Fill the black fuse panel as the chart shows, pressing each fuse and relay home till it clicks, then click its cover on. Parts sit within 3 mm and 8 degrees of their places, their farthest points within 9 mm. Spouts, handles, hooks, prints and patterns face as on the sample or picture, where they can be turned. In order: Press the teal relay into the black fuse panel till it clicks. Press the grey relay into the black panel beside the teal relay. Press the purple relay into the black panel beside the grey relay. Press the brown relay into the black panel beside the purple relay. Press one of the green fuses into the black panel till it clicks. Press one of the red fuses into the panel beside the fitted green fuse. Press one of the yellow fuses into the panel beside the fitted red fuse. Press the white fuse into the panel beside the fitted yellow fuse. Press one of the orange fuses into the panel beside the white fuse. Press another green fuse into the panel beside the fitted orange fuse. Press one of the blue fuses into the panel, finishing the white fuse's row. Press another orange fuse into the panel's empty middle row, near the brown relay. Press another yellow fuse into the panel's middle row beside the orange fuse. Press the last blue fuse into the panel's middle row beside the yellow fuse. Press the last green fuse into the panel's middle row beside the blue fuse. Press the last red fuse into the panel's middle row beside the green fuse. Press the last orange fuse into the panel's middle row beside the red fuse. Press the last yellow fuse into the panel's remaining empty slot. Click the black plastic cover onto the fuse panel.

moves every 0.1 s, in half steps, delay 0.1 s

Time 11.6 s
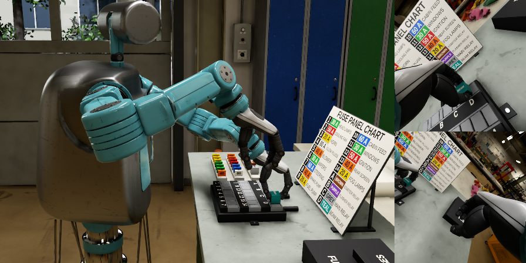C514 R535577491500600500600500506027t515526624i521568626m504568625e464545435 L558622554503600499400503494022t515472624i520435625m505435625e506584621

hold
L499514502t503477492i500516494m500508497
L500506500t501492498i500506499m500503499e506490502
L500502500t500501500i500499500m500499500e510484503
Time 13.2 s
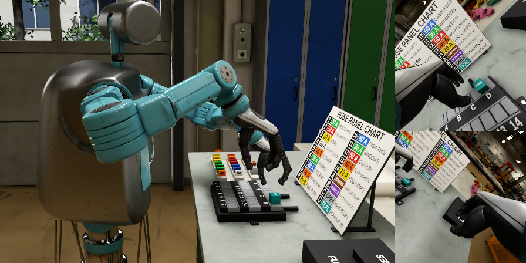C514 R535578491500600500600500506027t515526624i521568626m504568625e464545435 L557614566502600499400502494038t515480625i521427626m504427625e509579634

L495500611e473498603
L493502613e465500599
L495500614500500503500e458500596
L495502614e450502589
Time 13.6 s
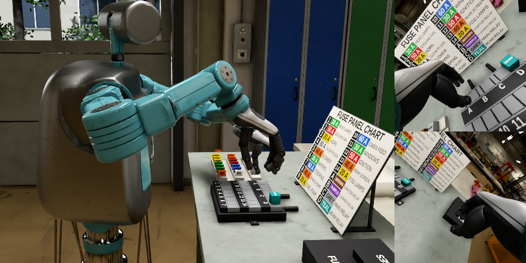C514 R535578491500600500600500506027t515526624i521568626m504568625e464545435 L556614590502600500400502494038t515479625i521427626m504427625e503579656

L496502612
L495504611
L495508611
L494522608
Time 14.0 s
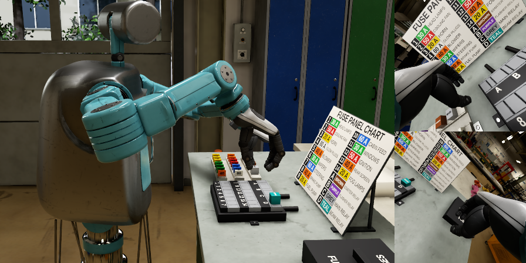C514 R535577491500600500600500506027t515526624i521568626m504568625e464545435 L555614614501600500400501494038t515479625i521427626m504427625e492579674

L496534600
L496538575
L498532548
L499518523
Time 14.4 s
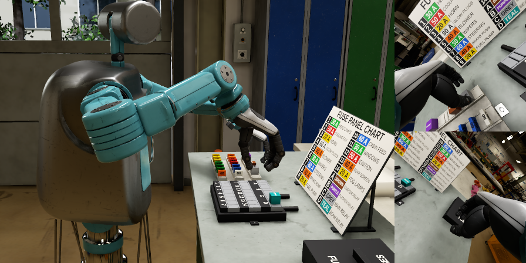C514 R535578491500600500600500506027t515526624i521568626m504568625e464545435 L554620634501600500400501494038t515479625i521427626m504427625e479577686

hold
hold
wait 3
L501502498
hold
